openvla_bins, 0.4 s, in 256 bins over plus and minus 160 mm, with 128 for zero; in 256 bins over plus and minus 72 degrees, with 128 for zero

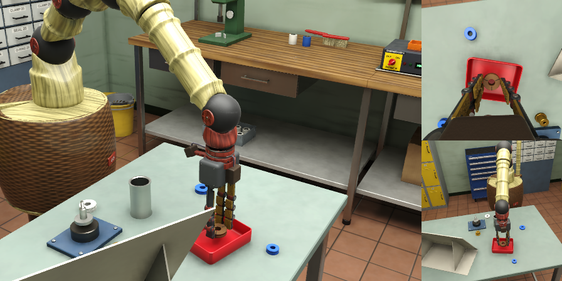R 16 195 1135, -2 91 41, -57 33 -75, 42. Camera 704, 2 -91 -42

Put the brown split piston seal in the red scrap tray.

127 143 134 128 128 128 111
